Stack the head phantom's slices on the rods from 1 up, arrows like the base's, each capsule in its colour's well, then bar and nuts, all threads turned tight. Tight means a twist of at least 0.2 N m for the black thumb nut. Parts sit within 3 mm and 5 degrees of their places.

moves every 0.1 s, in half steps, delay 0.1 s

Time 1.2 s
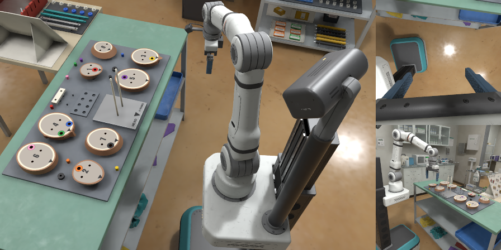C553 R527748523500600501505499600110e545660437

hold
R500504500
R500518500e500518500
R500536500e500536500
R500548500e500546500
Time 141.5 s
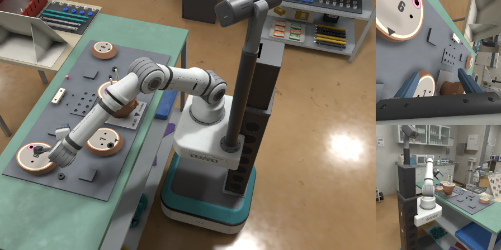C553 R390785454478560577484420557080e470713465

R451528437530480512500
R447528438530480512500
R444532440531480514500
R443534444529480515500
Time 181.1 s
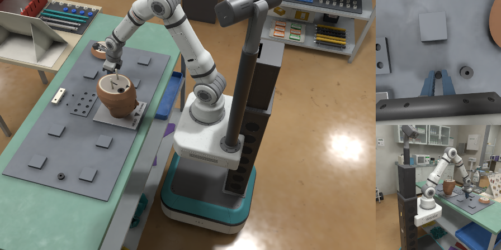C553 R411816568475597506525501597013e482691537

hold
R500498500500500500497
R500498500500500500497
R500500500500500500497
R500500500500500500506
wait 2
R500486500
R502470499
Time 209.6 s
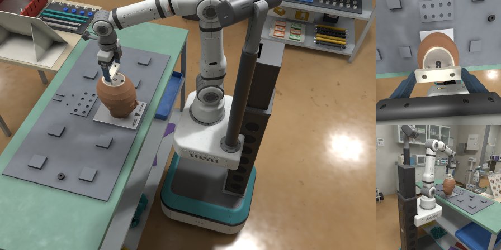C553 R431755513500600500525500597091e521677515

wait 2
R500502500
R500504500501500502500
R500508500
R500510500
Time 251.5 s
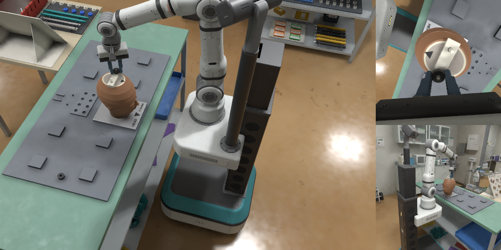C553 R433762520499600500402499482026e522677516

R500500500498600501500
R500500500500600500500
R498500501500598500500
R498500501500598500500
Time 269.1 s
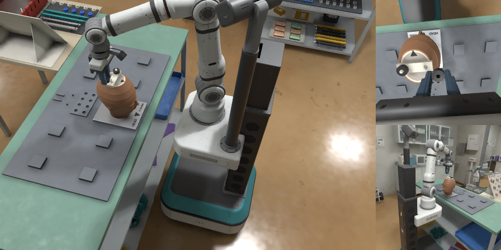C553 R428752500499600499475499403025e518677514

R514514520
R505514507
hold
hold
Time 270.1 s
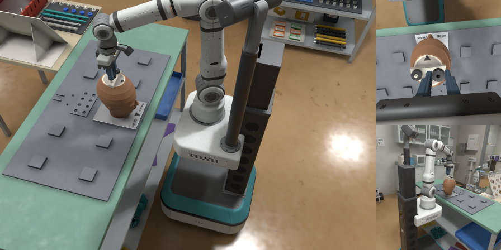C553 R431754506499600500475500403025e522677515

R489508500
R496504500
hold
hold
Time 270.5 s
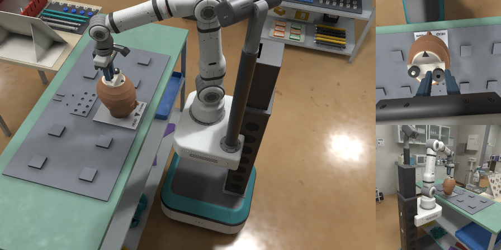C553 R429755506500600500476500403025e519677514

hold
R501500502
R501502502
R500506500
R500510500
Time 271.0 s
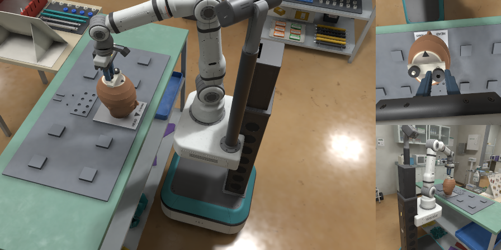C553 R429755506500600500476500403025e519677514

R500512500
R500512500
R500512500
R500512500
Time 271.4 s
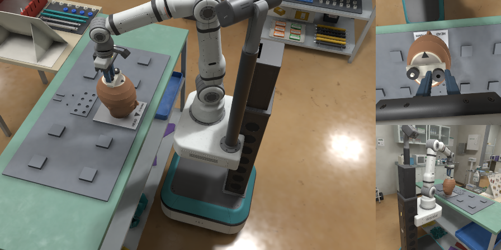C553 R429758506500600500476500403025e518677514

R500510500
R500506500
R500504500500500500490
hold
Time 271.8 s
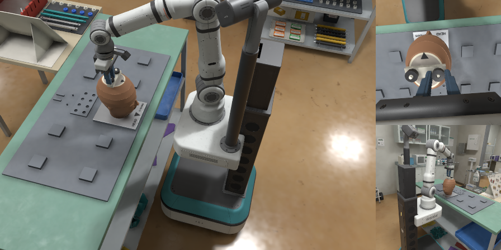C553 R429760506500600500476500403025e518677514

hold
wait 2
R500502500500546500500
R500502500502592499500
R500502500502610499500
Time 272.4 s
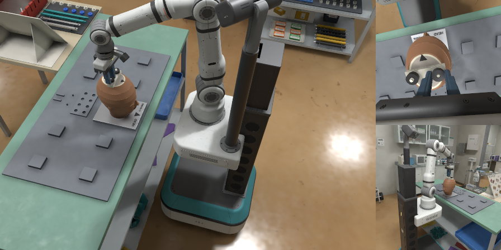C553 R429760506500600499455500411024e518677514

R499502498502610499500
R499502498502612499500
R499502498502612499500
R499502498502612499500
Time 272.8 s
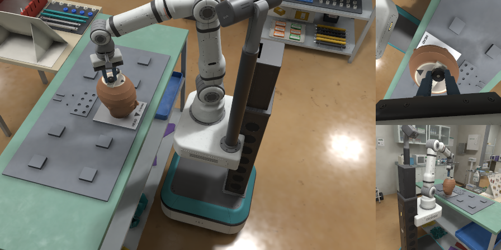C553 R429760506500600499404500472024e518677514

R499502496502612499500
R499502496502612499500
R497502497500612500500
R497502497500610500500
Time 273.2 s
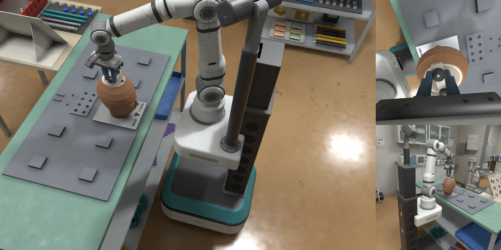C553 R429760506500600500414500551024e518677514

R497502497500610500500
R495502498500612500500
R496502500502612499500
R496502500502612499500
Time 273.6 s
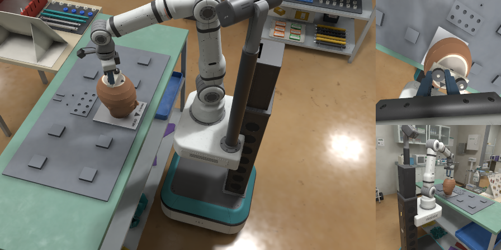C553 R429760506500600500479500598024e518677514

R496502500501612502500
R496502500501612502500
R496502500503612501500
R496502501503612501500
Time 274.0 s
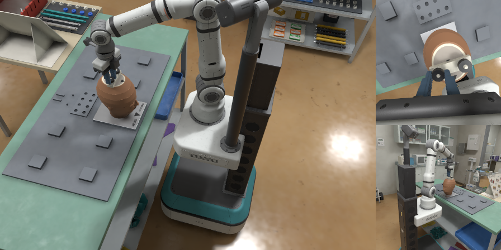C553 R429760506501600499557500582024e518677514

R496502501503612501500
R496502501502612499500
R496502501502610499500
R497502503502610499500
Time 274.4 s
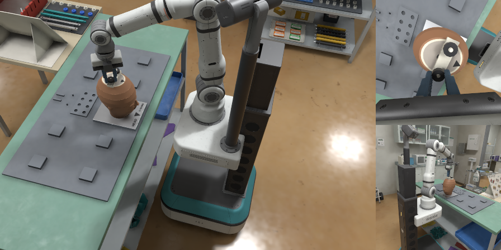C553 R429760506500600499599500514024e518677514

R499502503502612499500
R499502503502612499500
R499502503502612499500
R499502503504612499500
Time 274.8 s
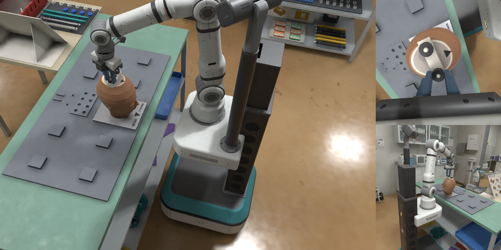C553 R429760506500600499578499438024e518677514

R501502502504604499500
R501502502502566499500
hold
R500502500
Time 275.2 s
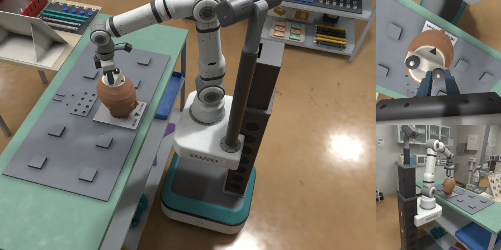C553 R429760506500600500529500404024e518677514

hold
R500502500500500500510
R500502500500500500509
hold
hold
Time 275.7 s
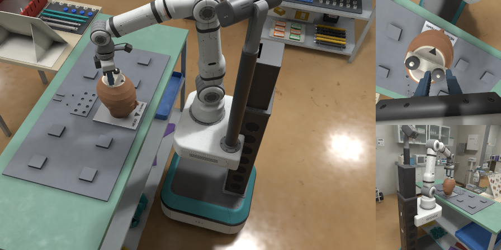C553 R429760506500600500529500404033e518677514

R500500500500492500500
R500500500500454500500
R500500500500412500500
R500498500500392500500
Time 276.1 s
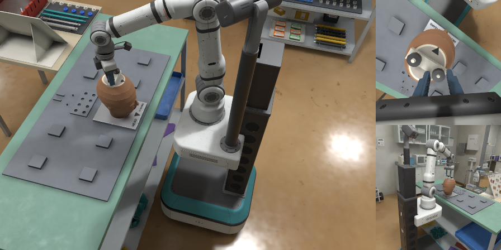C553 R429761506500600500550500413033e518677514

R500498500500388500500
R500500500500388500500
R500500500499388498500
R500500500497386499500
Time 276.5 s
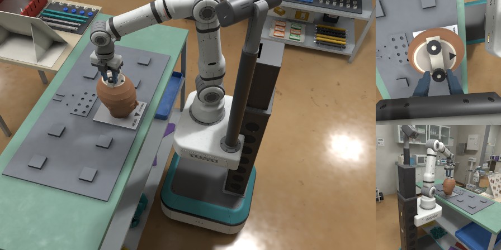C553 R429761506500600500598500478033e518677514

R500500500498386501500
R501500502498388501500
R500500500500388500500
R500500500500386500500
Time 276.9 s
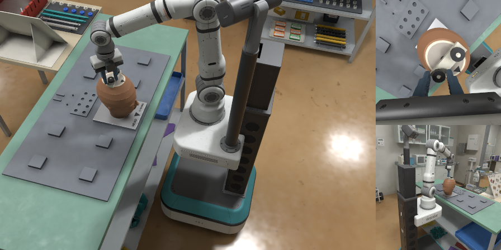C553 R429760506500600500582500558033e518677514

R500500500500386500500
R500498500500388500500
R500500500499388498500
R500500500499388498500
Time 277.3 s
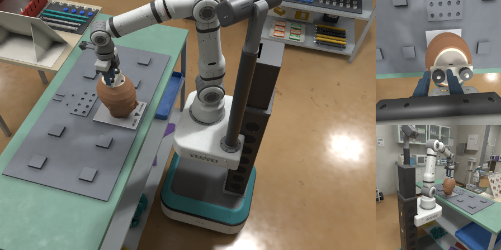C553 R429760506500600500512500599033e518677514

R500500500498388501500
R500500500498386501500
R503500501500386500500
R500500500500388500500
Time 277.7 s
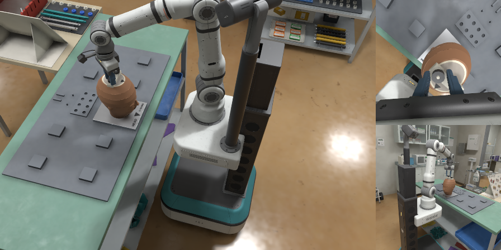C553 R429761506500600500434500575033e518677514

R500498500500388500500
R500498500498386501500
R500500500498386501500
R500500500500388500500
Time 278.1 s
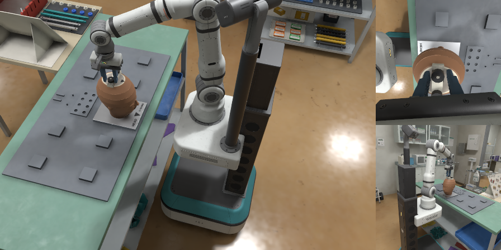C553 R429760506500600499400500501033e518677514

R500500500500388500500
R500500500500388500500
R500500500500388500500
R500500500498386501500
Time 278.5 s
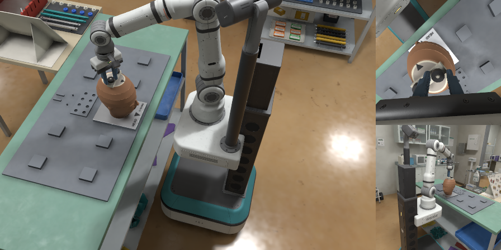C553 R429760506500600500431500427033e518677514

R500500500497394499500
R500500500500434500500
R500500500500476500500
R502498499500496500500
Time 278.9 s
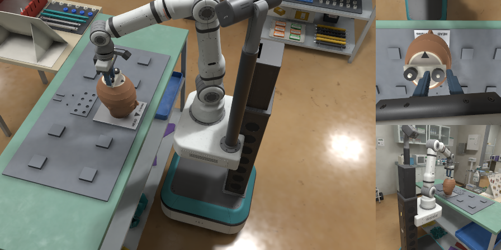C553 R429761506500600500485500401033e517677514

R500498500500500500476
R500500500
hold
hold
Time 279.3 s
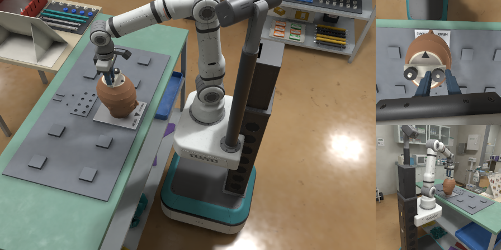C553 R429760506500600500486500401027e518677514

R500500500500508500500
R500500500500546500500
R500500500500588500500
R500500500500610500500
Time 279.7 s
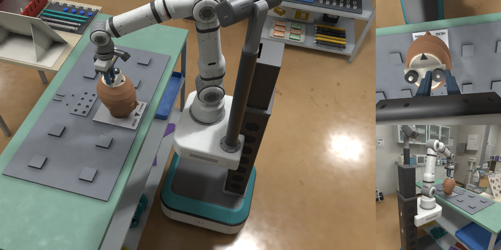C553 R429760506500600500464500407026e518677514

R499500498502612499500
R499500498502612499500
R499500498502614499500
R499500498502614499500
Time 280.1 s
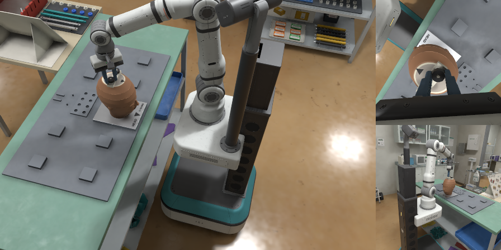C553 R429760506500600500407500464026e518677514

R499500498502612499500
R499500498500612500500
R497500497500614500500
R497500497502614499500
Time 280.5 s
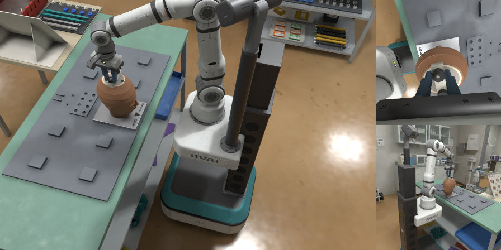C553 R429761506500600500411500545026e518677514

R497500497503612501500
R497500499501612502500
R496500500501614502500
R496500500501614502500
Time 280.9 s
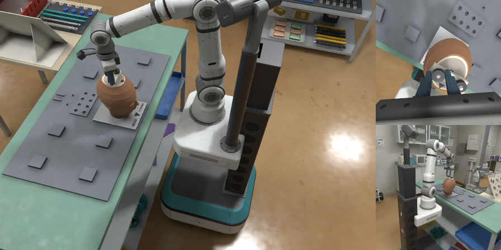C553 R429761506501600500473500596026e518677514

R496500500501612502500
R496500500503612501500
R496500500503614501500
R496500501503614501500
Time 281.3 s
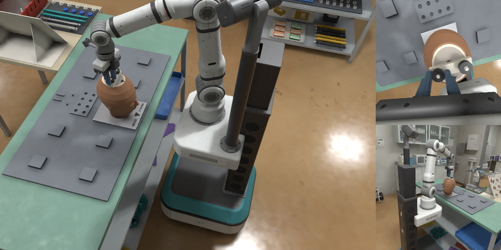C553 R429761506501600500554500584026e518677514

R496500501503612501500
R496500501503612501500
R496500501502612499500
R498500501502614499500
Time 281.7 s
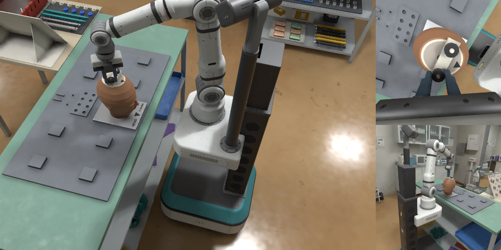C553 R429761506500600500599500517026e518677514

R498500501503614501500
R498500501503612501500
R498500501500612500500
R498500501500614500500
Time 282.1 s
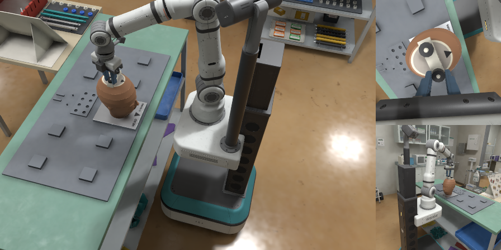C553 R429761506500600500579499438026e518677514

R498500501503606501500
R500500500502566499500
R500500500500524500500
hold
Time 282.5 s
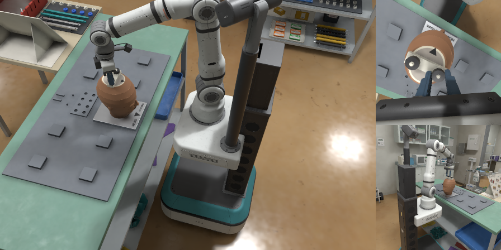C553 R429761506501600500530499404026e517677514

hold
R500500500500500500510
R500500500500500500507
hold
hold
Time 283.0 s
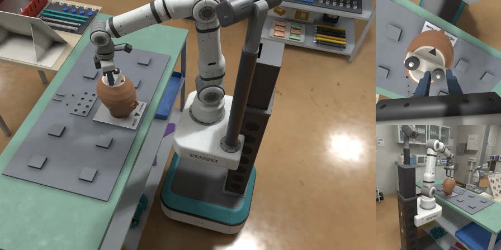C553 R429761506500600500529499404035e517677514

R500500500500476500500
R500500500500432500500
R500500500500398500500
R500500500498388501500
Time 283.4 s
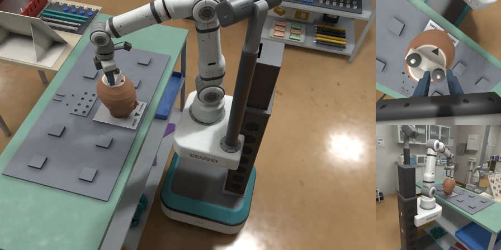C553 R429761506500600500550500413033e517677514

R500500500498388501500
R500498500500388500500
R500498500500386500500
R500500500498386501500
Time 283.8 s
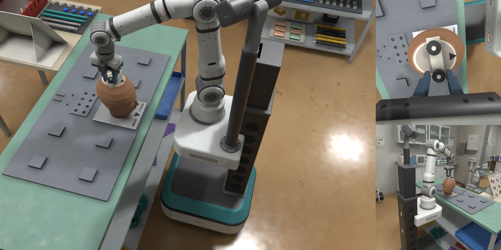C553 R429761506500600500598500478033e518677514

R501500502497388499500
R500500500499388498500
R500500500500386500500
R500500500500386500500
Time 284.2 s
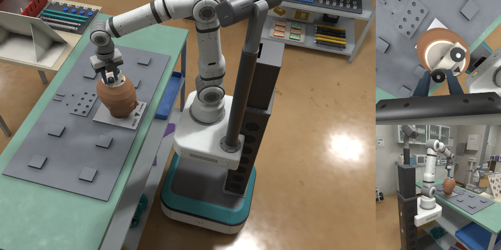C553 R429761506501600500582500558033e517677514

R500498500498388501500
R500500500498388501500
R500500500500388500500
R500500500500388500500
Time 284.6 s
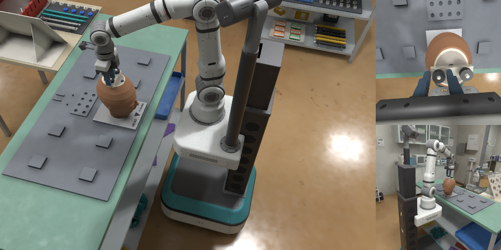C553 R429761506500600499512501599033e518677514

R500500500500386500500
R500500500500386500500
R502498499500388500500
R500500500499388498500
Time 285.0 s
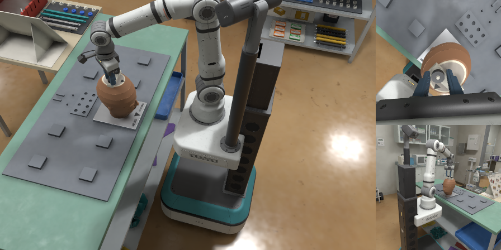C553 R429761506500600500434500575033e518677514

R500500500497386499500
R500500500498386501500
R500500500498388501500
R500500500500388500500
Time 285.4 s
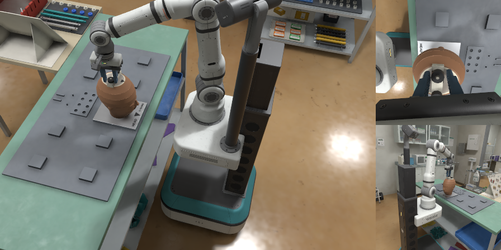C553 R429761506500600500400500501033e518677514

R498500501500388500500
R500498500498386501500
R502498499498386501500
R500500500500388500500
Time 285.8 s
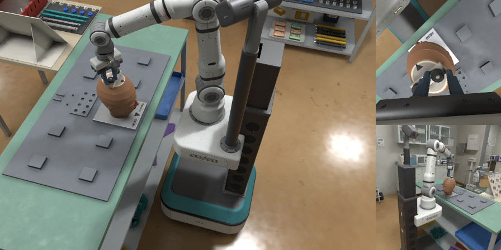C553 R429761506500600500432500427033e517677514

R500500500500412500500
R500500500500456500500
hold
hold
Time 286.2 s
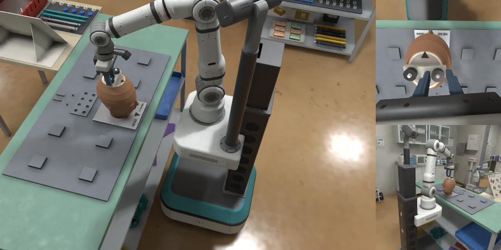C553 R429761506500600500486500401033e517677514

R500500500500502500476
hold
hold
hold
hold
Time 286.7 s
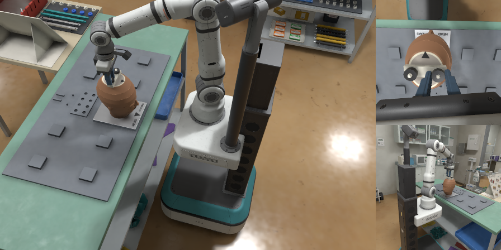C553 R429761506500600500485500401025e517677514

hold
R500500500500524500500
R500500500500568500500
R500500500500600500500
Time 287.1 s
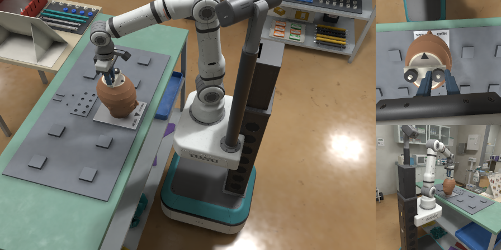C553 R429761506500600500472500404025e517677514

R500500500500612500500
R499500498500614500500
R499500498502614499500
R499500498502612499500
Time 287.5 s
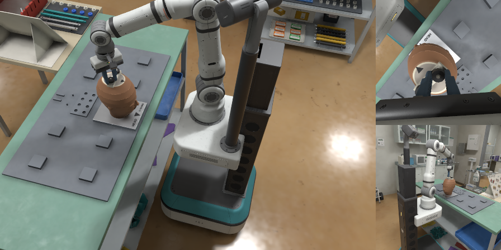C553 R429761506500600499411500455025e517677514

R499500498502612499500
R499500498501612502500
R497500499501614502500
R497500499500614500500
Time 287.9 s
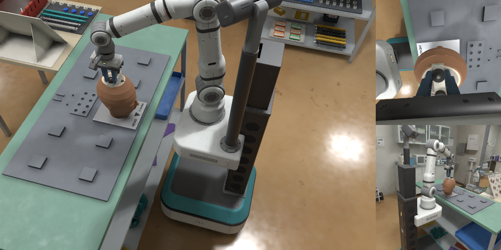C553 R429761506500600500406500535024e518677514

R497500499500612500500
R497500499502612499500
R497500499502614499500
R497500499502614499500
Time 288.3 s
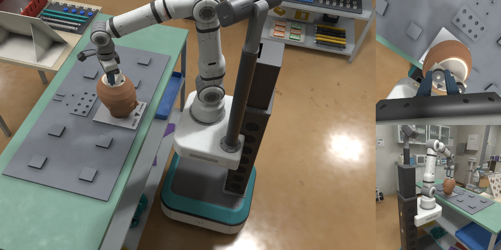C553 R429761506501600500463500593024e518677514

R497500499503612501500
R497500499503612501500
R497500499503614501500
R498500501502614499500
